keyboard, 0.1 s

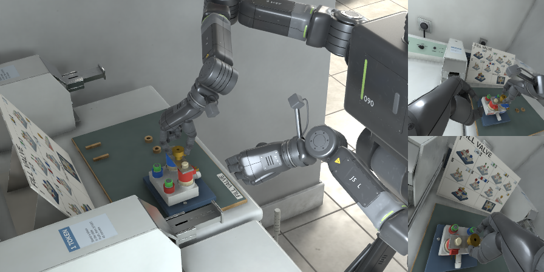R -95 1000 1316, 1 100 0, -100 1 -2, 14, tips 15 27 124, 15 66 125, 7 45 63, -10 42 56, -22 41 51. L 43 927 1184, -43 58 69, 85 0 53, 6, tips 15 -31 124, 15 -63 126, 6 -43 74, -10 -40 66, -21 -39 59. Base. Camera 1141, -2 59 81, 100 3 0

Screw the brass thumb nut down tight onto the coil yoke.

R> d1 e10 x14
